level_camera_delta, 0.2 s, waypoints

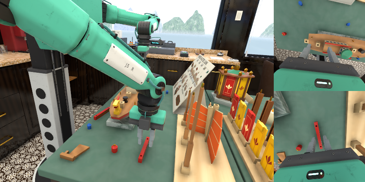R 46 358 441, 0 100 0, 95 0 -30, 27. L 43 201 902, 1 100 0, -23 0 -97, 59. Base. Camera 1200, 2 36 93, 100 -4 0

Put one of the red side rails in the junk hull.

R499507501 L500500500 B500500500
